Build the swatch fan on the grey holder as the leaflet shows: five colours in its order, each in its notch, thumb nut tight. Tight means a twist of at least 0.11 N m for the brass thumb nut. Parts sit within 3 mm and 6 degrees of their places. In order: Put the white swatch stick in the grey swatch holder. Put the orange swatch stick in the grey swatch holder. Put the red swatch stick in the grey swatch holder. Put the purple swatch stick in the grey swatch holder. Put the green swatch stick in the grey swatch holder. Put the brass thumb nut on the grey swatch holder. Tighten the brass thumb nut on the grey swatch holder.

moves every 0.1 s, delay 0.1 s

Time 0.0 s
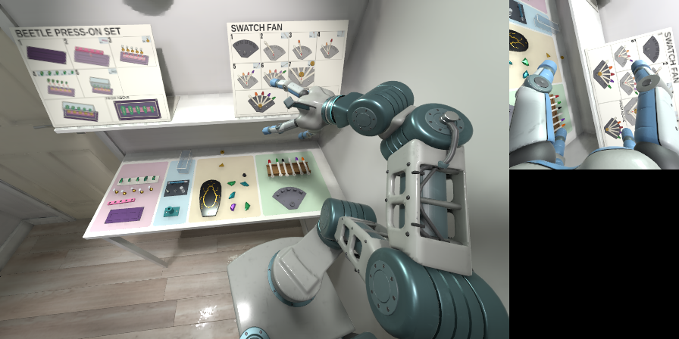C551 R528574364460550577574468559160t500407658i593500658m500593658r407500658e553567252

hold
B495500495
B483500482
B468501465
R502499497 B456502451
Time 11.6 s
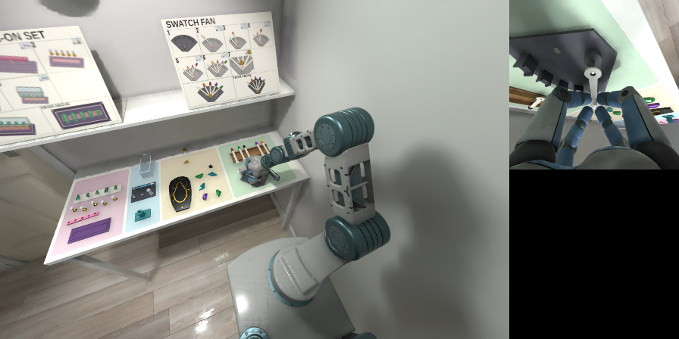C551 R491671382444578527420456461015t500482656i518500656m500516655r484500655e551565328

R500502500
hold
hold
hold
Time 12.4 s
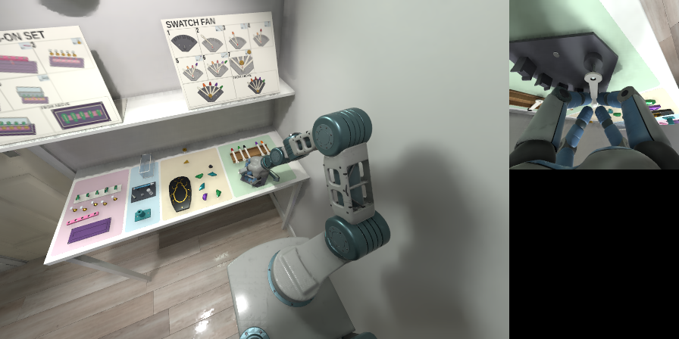C551 R491673382444578527420456460015t500482656i518500656m500516655r484500655e551565329

R500505500
Ri498500499
Rt500501500i499500500
Rt500499500i501500500m500501500r499500500
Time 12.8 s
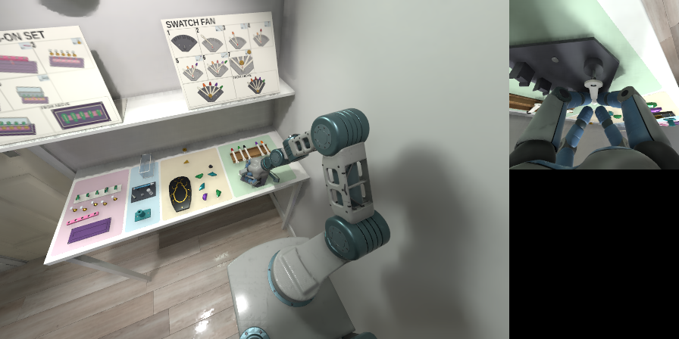C551 R491675382444578527420456461015t500482656i519500656m500516655r484500655e551566330

Rt500498500i502500500m500502500r498500500
hold
hold
Rt500499500i501500500m500501500r499500500
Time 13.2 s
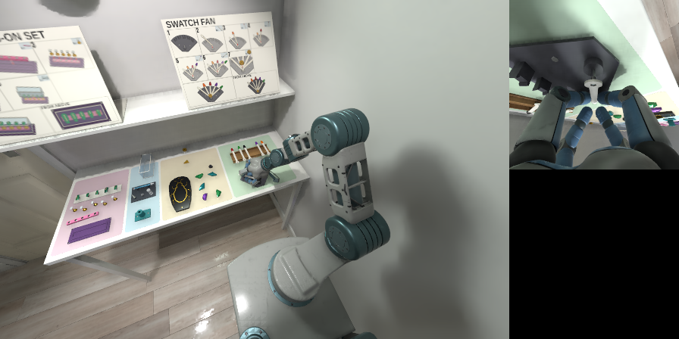C551 R491675382444578527420456460018t500480656i521500656m500517655r482500655e551566330

Rm500501500
R500498500t500497500i501500500m500502500r498500500
R500495500
R501491501t500497500i501500500m500502500r498500500
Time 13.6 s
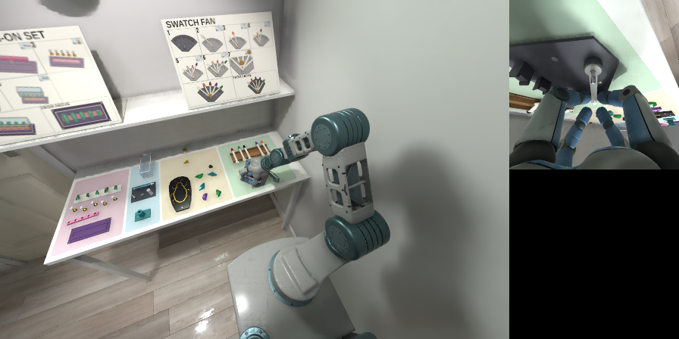C551 R491674382444578527420456461022t500478656i521500656m500519655r481500655e551566329

R503486506t500497500
R507483514500501500500i501500500m500502500
R512485525500504499500t500499501i502500501m500504502r497500502
R517489535500507499500t500499501i503500501m500504502r496500502
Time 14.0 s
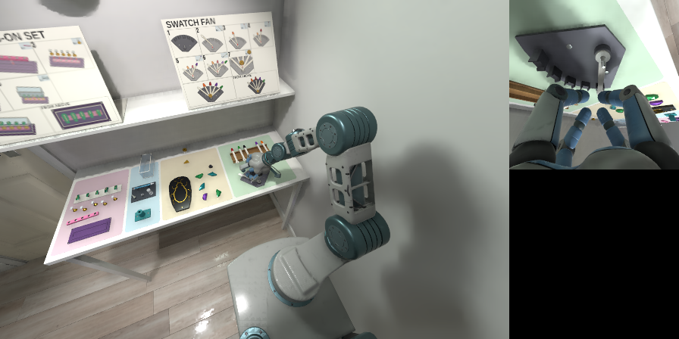C551 R494668388445578529418456463027t500475656i523500656m500521655r479500655e553564328

R518494537499512499500i503500501m500504502r495500502
R517497534499516499500m500503501
R515499530499517499500
R513500528499518499500
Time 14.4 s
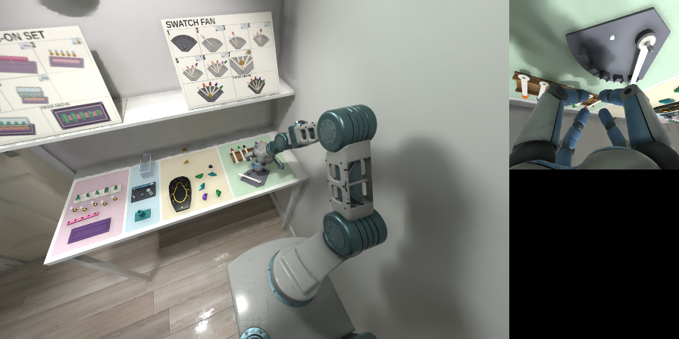C551 R501666403452579538412457480031t500475657i525500657m500525657r475500657e554564332

R513501527499518499500
R512500526500518499500
R513501526500518499500
R513502528499518498500
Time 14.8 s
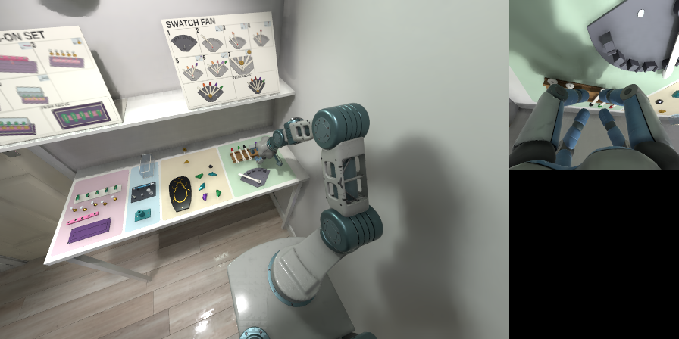C551 R507666414464581547410457505032t500475657i525500657m500525657r475500657e551565335

R514503531499518498500e490508512
R515504534499517499500e492513516
R516505537500513499500
R515506538500508499500
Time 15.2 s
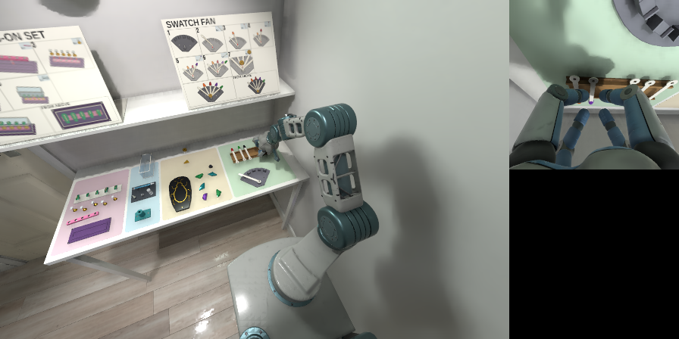C551 R512668427476582552412459525032t500475657i525500657m500525657r475500657e548568339

R510508530
R506509520
R502506510
hold
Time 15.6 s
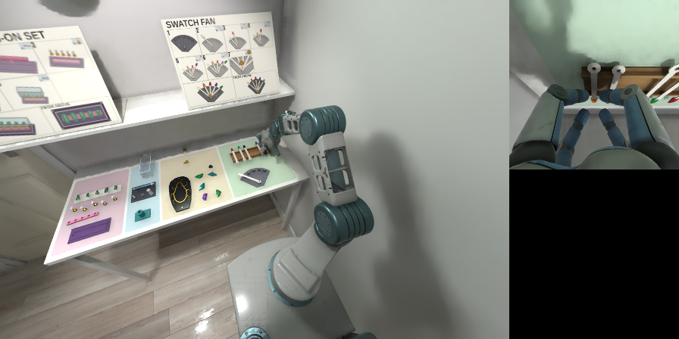C551 R516671438479582553413460529032t500475657i525500657m500525657r475500657e547574347

hold
hold
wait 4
R499499500
hold
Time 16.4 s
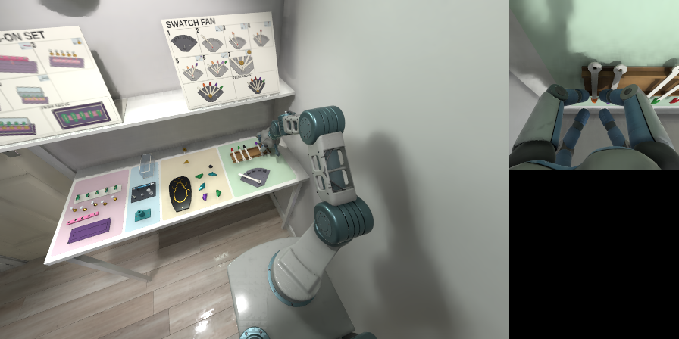C551 R516671438479582553413460529032t500475657i525500657m500525657r475500657e547575348

hold
hold
R498507504
R497512508
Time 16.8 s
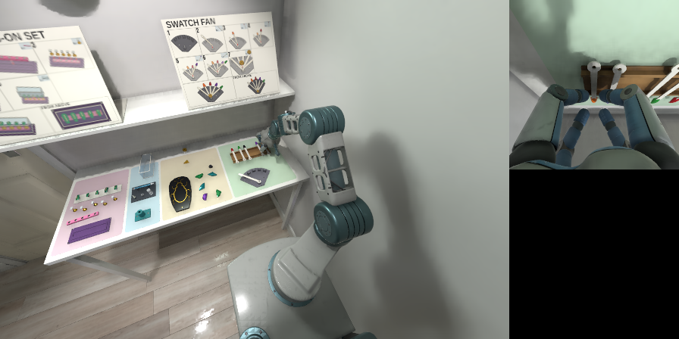C551 R516672439479582553413460529032t500475657i525500657m500525657r475500657e546576349

R497512508
R499508504t500504500i496500500m500496500r504500500
R499505501
R499504500t500510500i490500500m500490500r509500500
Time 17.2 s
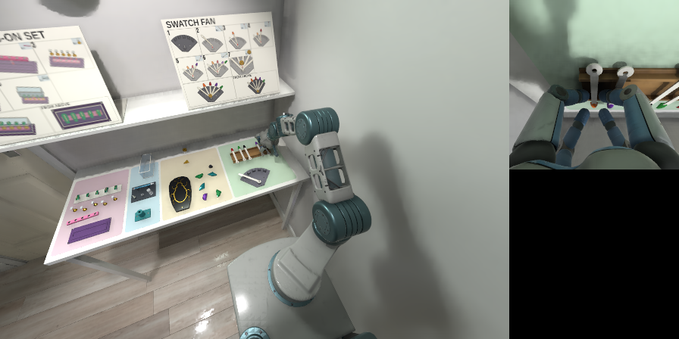C551 R515676441479582553413460529026t500478657i522500657m500523657r477500657e545578352

R500504500t500502499i497500499m500496499r503500499
Rt500504498i493500497m500492497r508500497
Rt500504497i492500495m500492495r509500495
Rt500505498i491500496m500492496r509500496
